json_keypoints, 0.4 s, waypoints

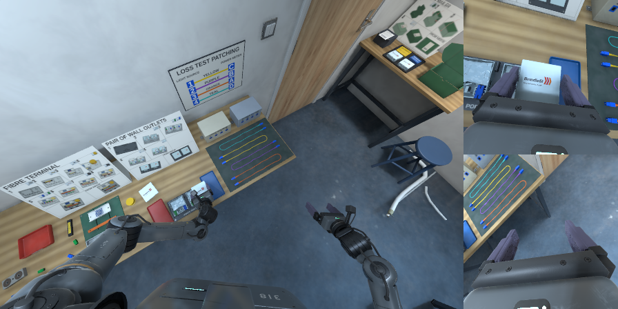R 290 -393 220, 63 12 -77, 3 -99 -14, 94. L 343 196 67, 59 40 -70, 56 -83 0, 85. Base. Camera 216 4 994, 36 3 -93, 8 -100 0
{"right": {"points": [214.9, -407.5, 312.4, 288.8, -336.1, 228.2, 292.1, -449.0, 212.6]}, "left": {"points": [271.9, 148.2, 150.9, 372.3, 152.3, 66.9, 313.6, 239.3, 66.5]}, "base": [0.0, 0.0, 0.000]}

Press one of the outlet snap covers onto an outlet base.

{"right": {"points": [215.0, -407.4, 312.4, 289.0, -336.1, 228.2, 292.2, -449.0, 212.6]}, "left": {"points": [261.5, 146.2, 146.6, 359.2, 154.8, 62.8, 305.9, 233.5, 62.6]}}
